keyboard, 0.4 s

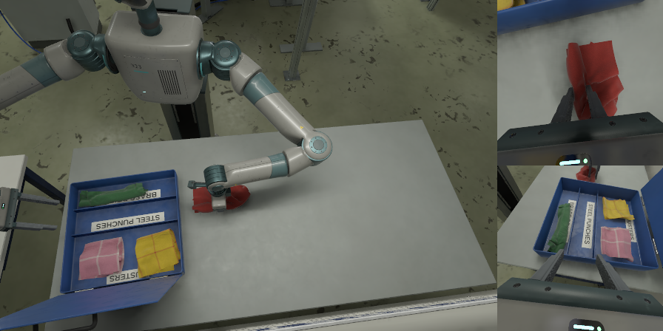R -640 1046 326, 63 77 12, 18 0 -98, 80. L -71 1144 405, 0 100 0, -12 0 99, 31. Base. Camera 2045, 3 89 45, 100 -4 0

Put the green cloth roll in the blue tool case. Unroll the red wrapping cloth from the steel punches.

L> f1 x6
